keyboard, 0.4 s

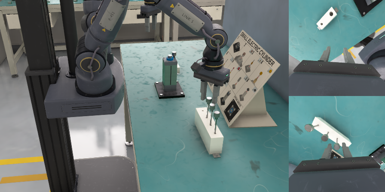R 219 530 947, 0 100 1, -74 0 67, 34. L 27 456 1555, 0 100 0, -62 0 -78, 43. Base. Camera 680, -1 48 88, 100 1 0

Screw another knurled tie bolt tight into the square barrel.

R> w1 x34
